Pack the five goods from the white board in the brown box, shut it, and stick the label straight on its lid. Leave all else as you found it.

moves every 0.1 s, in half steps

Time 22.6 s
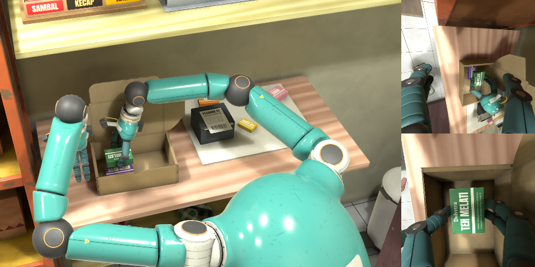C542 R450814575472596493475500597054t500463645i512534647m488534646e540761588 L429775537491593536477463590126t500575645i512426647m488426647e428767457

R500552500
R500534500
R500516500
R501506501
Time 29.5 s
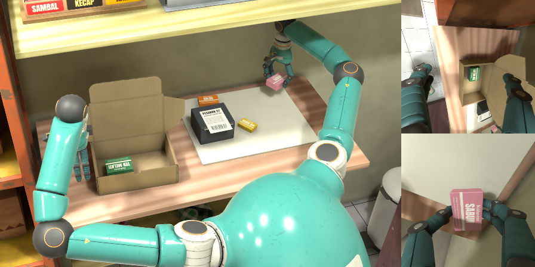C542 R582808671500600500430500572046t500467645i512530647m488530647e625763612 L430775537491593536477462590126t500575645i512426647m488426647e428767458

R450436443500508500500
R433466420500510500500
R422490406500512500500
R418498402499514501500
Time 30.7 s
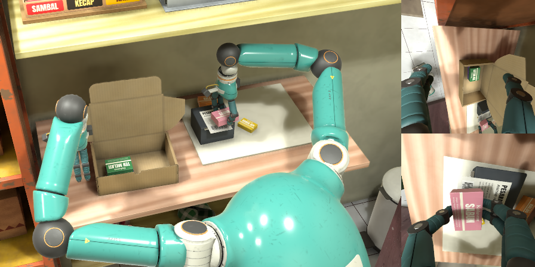C542 R531802608500600500454500589046t500467645i512530647m488530647e606753613 L430775537491593536477463590126t500575645i512426647m488426647e428767458

R416500400499512501500e412480493
R412500404499512501500e404482488
R408498411499514501500e397484481
R396498428499514501500e387488471
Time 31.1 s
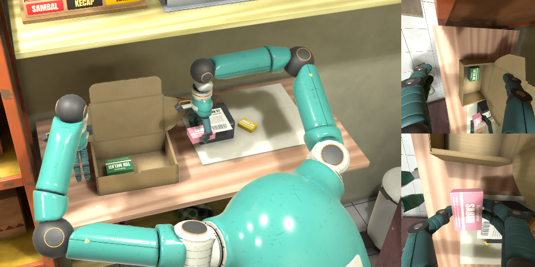C542 R511802588500600500463500593046t500467645i512530647m488530647e585748610 L430775537491593536477462590126t500575645i512426647m488426647e428767458

R386500447500514500500e383494461
R377502466500514500500e383502452
R377506483501514501500
R394526495501510501500
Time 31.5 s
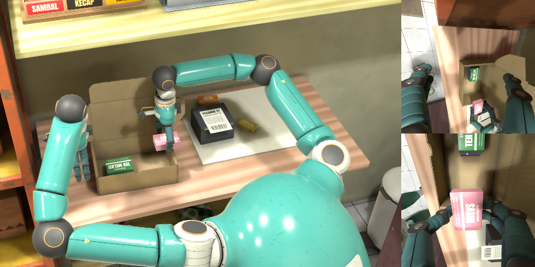C542 R484803581501600500473500596046t500467645i512530647m488530647e558749599 L429775537491593536477463590126t500575645i512426647m488426647e428767458

R417550498500508503500
R450572501
R482582504
R497578503e497534511
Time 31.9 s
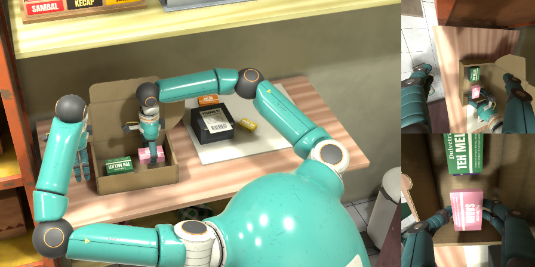C542 R475819581500600500475500597046t500467645i512530647m488530647e548758595 L429775537491593536477462590126t500575645i512426647m488426647e428767457

R501564501500500500500e499522507
R501544501
R500528500
R501516501
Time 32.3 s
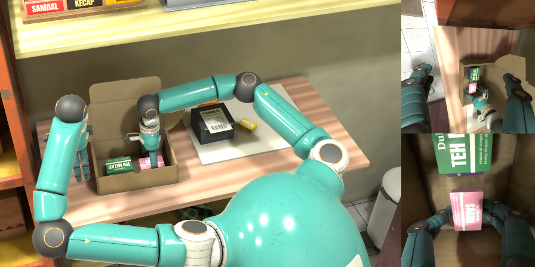C542 R475828581500600500475500597046t500467645i512530647m488530647e547762596 L429775537491593536477462590126t500575645i512426647m488426647e428767457

R501504501
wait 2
R500498500t500505499i500496499m500496499
R500496500t500501500i500499500m500499500
R500494500t500498500i500502500m500502500
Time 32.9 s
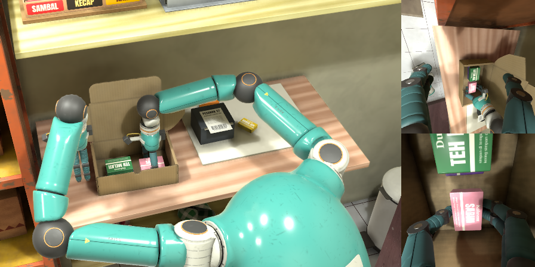C542 R475828581500600500475500597047t500466646i512531647m488530647e547763596 L429775537491593536477462590126t500575645i512426647m488426647e428767457

R500490500t500497500i500503500m500503500
R500476500t500496500i500504500m500504500
R500456500t500493500i500509500m500509500
R503426500t500487500i500515500m500515500
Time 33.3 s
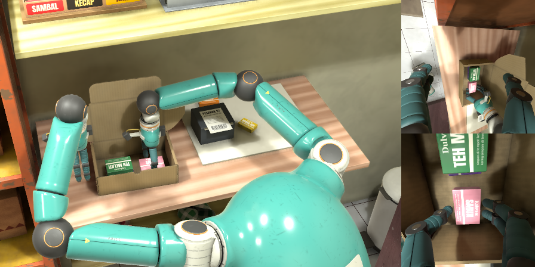C542 R475822581500600500475500597057t500461646i512535647m488535647e547760596 L429775537491593536477462590126t500575645i512426647m488426647e428767457

R511404500t500490500
R542412503499502501500e545448512
R578436508500502503500
R607466510500502503500i500501500
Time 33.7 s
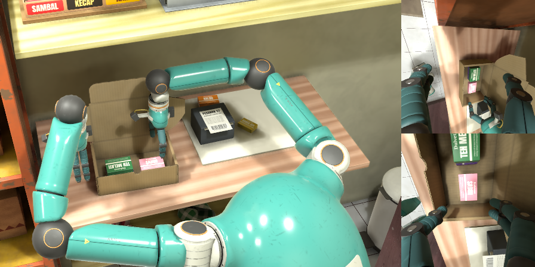C542 R484804582499600500476500597078t500452646i512547647m488547647e557750599 L429775537491593536477462590126t500575645i512426647m488426647e428767457

R623488511499502504500
R629500517497502503500e628492548
R624502527497502503500e628498537
R604502558499502504500e623510528
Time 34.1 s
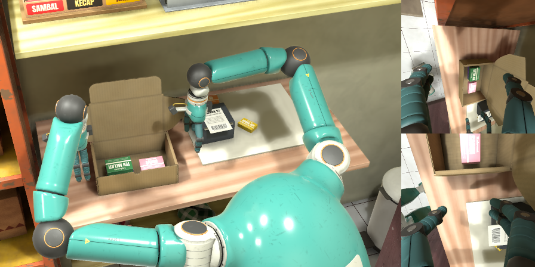C542 R512803586495600500478499597079t500452646i512548647m488547647e585748609 L430775537491593537477462590126t500575645i512426647m488426647e428767458

R578504591499504504500e604522521
R541504614497504503500e566524513
R510504625497502503500e530518507
R493504630500502503500
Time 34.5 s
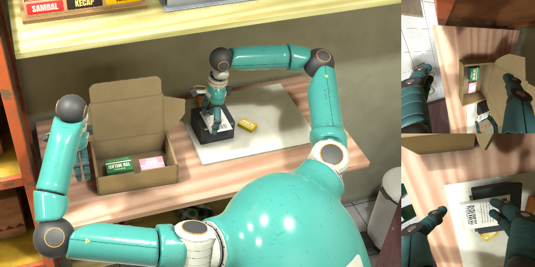C542 R522803609491600498480501598079t500452646i512548647m488547647e601752613 L430775537491593537477462590126t500575645i512426647m488426647e428767457

R489504631501502504500
R490504630501502504500
R489504629500502503500
R487504622500502503500
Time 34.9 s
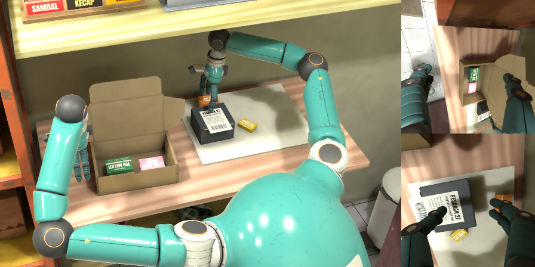C542 R520804638488599497481501598079t500452646i512548647m488547647e595757614 L430775537491593536477462590126t500575645i512426647m488426647e428767458

R488504613501502504500
R491502596501502504500
R492502578
R494502548
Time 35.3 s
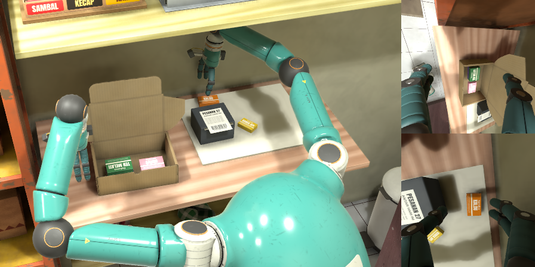C542 R518804660485599496482501598079t500452646i512548647m488547647e581761614 L430775537491593536477462590126t500575645i512426647m488426647e428767458

R494500517
hold
hold
R511522503501502501500t500502500i500499500m500498500e523502509
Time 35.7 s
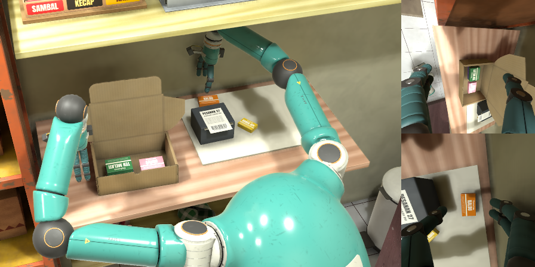C542 R517804662485599497482500598079t500452646i512548647m488547647e578762613 L430775537491593536477462590126t500575645i512426647m488426647e428767458

R523544506t500505500i500496500m500495500e541508513
R530556507500502500500
R528558506i500496500m500495500
R521558504t500503500i500496500m500495500
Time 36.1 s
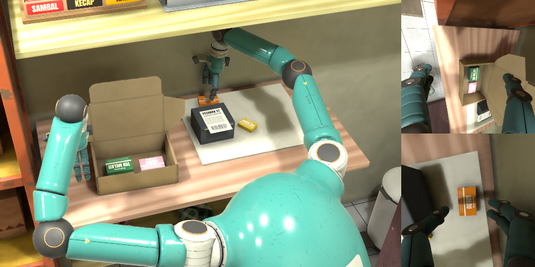C542 R523816663485599498484500599070t500456646i512544647m488543647e587765616 L430775537491593536477462590126t500575645i512426647m488426647e428767457

R511550503t500504500i500496500m500495500
R504544501t500504500i500495500m500495500
R503536500t500505500i500495500m500495500
R501520499t500505500i500495500m500495500
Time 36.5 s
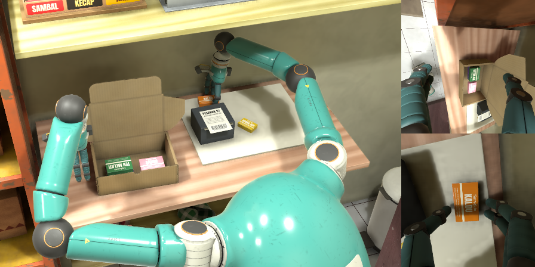C542 R525826664485599498484500599061t500460646i512539647m488537647e590770617 L429775537491593536477462590126t500575645i512426647m488426647e428767457

R500506500t500505500i500495500m500495500
Rt500505500i500495500m500495500
Rt500505500i500495500m500495500
Rt500505500i500494500m500495500
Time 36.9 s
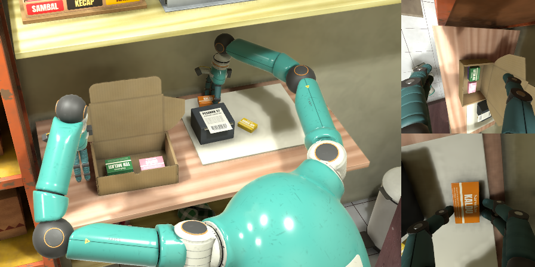C542 R525826664485599498484500599049t500466646i512534647m488532647e590770617 L429775537491593536477462590126t500575645i512426647m488426647e428767457

Rt500505500i500494500m500495500
Rt500505500i500494500m500495500
Rt500501500i500494500m500498500
Rt500502499i500498499
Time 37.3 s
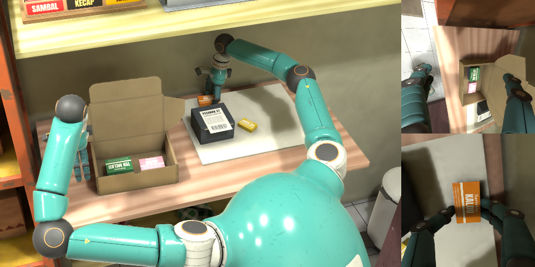C542 R525826664485599498484500599042t500469646i512528647m488529647e590770617 L430775537491593536477462590126t500575645i512426647m488426647e428767457

Rt500506499i500497499m500496499
R500496500t500510497i500495498m500494498
R500476500t500510497i500493498m500493498
R500448500t500510497i500492498m500492498
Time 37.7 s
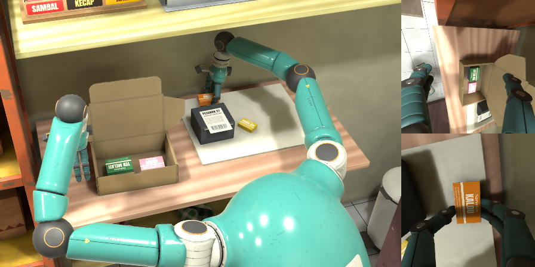C542 R525823664485599498484500599040t500471645i512528647m488528646e590769617 L429775537491593536477462590126t500575645i512426647m488426647e428767457

R500420497t500509498
R500404489e492454489
R498414460e514452489
R498436426e541462493
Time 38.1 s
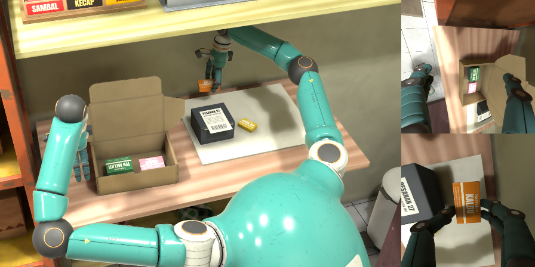C542 R524804657485599498484500599040t500471645i512528647m488528646e590761615 L429775537491593536477463590126t500575645i512426647m488426647e428767457

R497468397500498500500e558476496
R496488378499496501500e559480495
R496498373e547482493
R494500371499498501500
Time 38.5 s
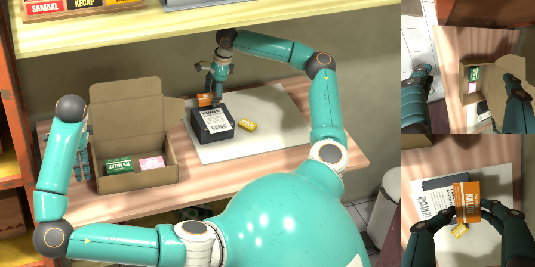C542 R524802631485599498482499598040t500471645i512528647m488528646e603755614 L430775537491593536477462590126t500575645i512426647m488426647e428767458

R494500371499496501500
R493500370
R480500374497496500500
R462500381e455478494
